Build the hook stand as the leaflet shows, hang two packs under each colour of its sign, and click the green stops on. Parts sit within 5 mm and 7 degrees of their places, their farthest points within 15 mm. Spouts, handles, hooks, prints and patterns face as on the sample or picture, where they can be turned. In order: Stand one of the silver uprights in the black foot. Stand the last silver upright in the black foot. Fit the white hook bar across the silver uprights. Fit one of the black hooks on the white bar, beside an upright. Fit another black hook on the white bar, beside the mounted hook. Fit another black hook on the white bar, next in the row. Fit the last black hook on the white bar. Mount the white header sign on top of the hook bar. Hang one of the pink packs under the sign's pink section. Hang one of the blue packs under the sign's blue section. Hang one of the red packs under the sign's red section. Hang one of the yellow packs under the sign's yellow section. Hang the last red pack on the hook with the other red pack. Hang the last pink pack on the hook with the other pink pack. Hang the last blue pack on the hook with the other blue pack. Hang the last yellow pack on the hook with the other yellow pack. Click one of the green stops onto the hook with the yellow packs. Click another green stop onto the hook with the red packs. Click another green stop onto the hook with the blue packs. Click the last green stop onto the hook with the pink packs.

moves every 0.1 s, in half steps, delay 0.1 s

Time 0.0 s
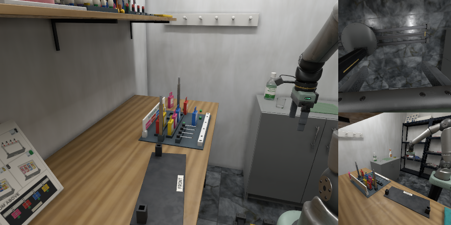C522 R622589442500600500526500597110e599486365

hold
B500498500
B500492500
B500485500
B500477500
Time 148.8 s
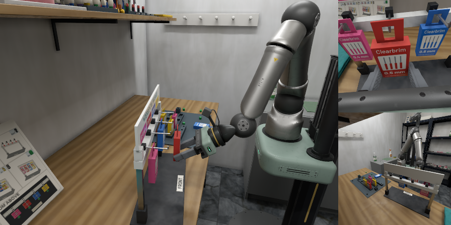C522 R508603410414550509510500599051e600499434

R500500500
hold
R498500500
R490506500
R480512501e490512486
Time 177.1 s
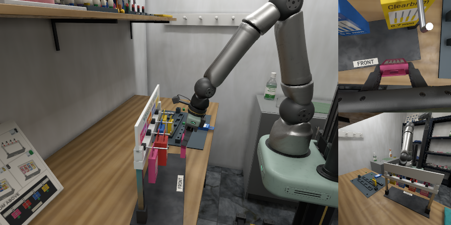C522 R518612444472596506516498599051e593488448

R486470394500496500500
R482466395500496498500
R481464400498496499500
R482462401
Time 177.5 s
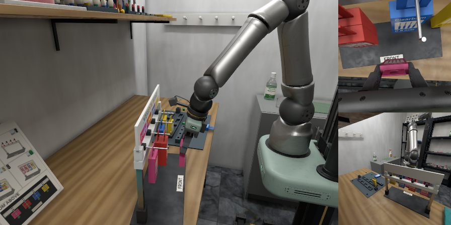C522 R515605421473596505513499599051e594488441

R481460400498496500500
R478460402
R476462411500498498500
R475468422500498498500
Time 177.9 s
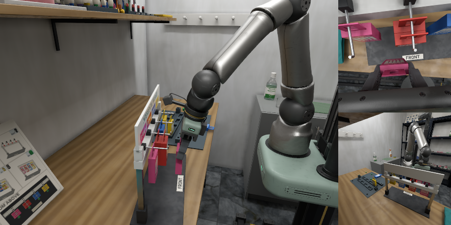C522 R510596399473596504511500599051e592489436

R478478444
R484486467498498500500
R492492485
R497498497
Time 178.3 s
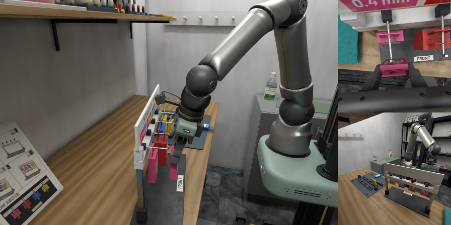C522 R507592389474596503510500599051e588491431

hold
hold
hold
R492508500
R482514500500500498500
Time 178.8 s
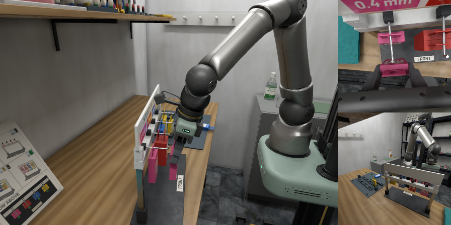C522 R506591388474596502510500599051e587491431

R467512502
R460508504500498498500
R464510505
R476514504500500500513
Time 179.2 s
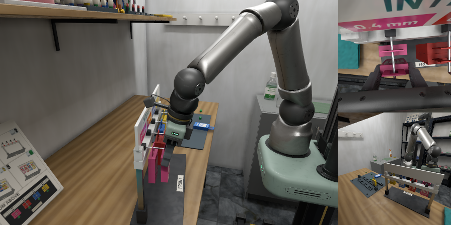C522 R499594389475597502509500600051e582494430

R488508501
hold
hold
hold
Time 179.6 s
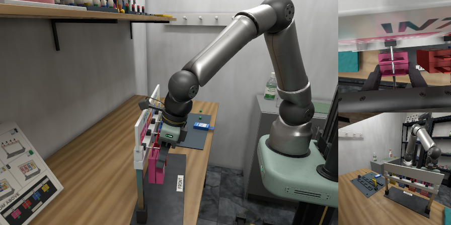C522 R496596389475597502509500600051e579496430

hold
hold
hold
R502498500
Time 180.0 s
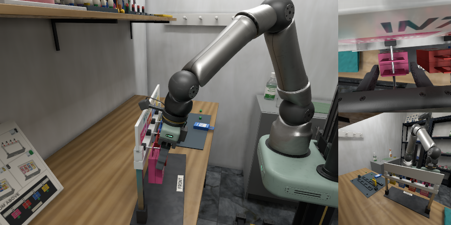C522 R497596389475597502509500600064e579496430

R504488499
R506474499
R510452500500502502500
R513436503500508502500
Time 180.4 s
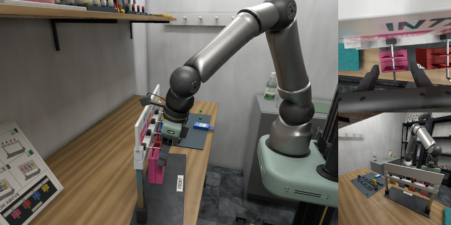C522 R498592389475597502510500600064e580495430

R515428509501520504500
R509426518501532506500
R502418533500542510500
R494414549500548510500
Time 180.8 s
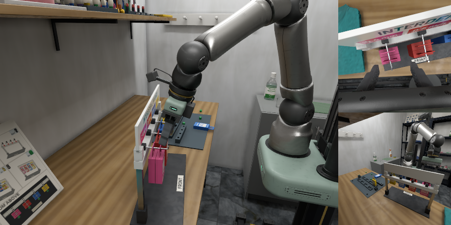C522 R500575392472596507528501596064e588491432

R485422565498550509500
R478432579496550509509
R475446591494550510500
R472456597494548510500
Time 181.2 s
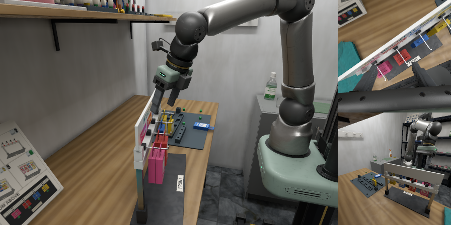C522 R496559407469594516561506579073e594488435

R471468600494546510500
R474476603492546510500
R477484607492546508500
R481492608492544508500
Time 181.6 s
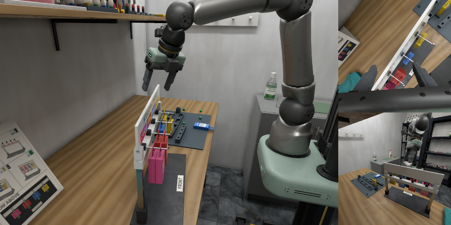C522 R490552429470593522584515551073e595487439

R485498607492546510500
R491502607490546511500
R498508608490546511500
R504514608490548511500
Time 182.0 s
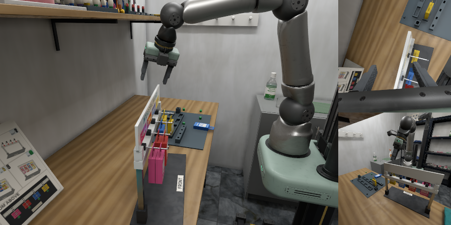C522 R488552450471592525595523523073e594487443

R510518607488548511500
R513522604488548511500
R519526602489548513500
R524530599487546514500
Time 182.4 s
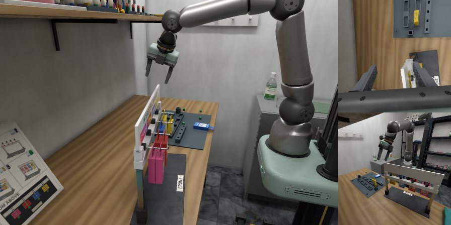C522 R490556477474593527593532480073e593487447

R532534597485546514500
R536540594485548516500
R538544587485548516500
R543546584485546516500
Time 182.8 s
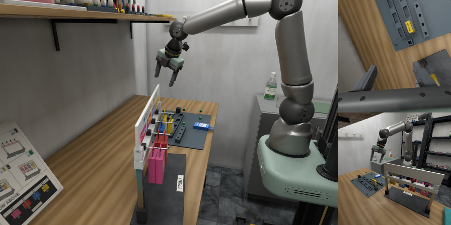C522 R496563496473593526578537449073e594487451

R549550581483544516500
R554554575483542516500
R556558569483540516500
R561560563483540516500
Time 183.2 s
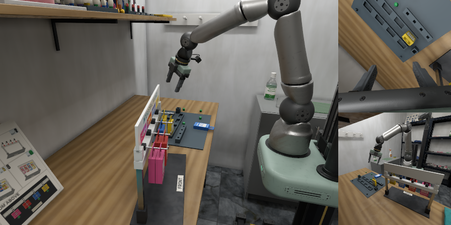C522 R506574513470592524551537422073e595487455

R563562557484538518500
R565564548484536518500
R568566541483534516500
R571570536483532516500
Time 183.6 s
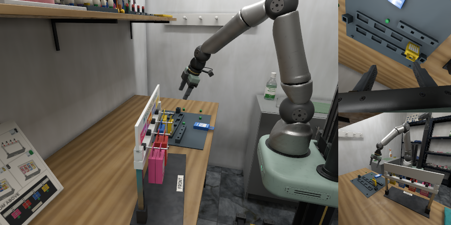C522 R522590527464591522517529406073e596487460

R573572529486530518500
R574572523486528518500
R573570519486526518500
R570568516486524518500
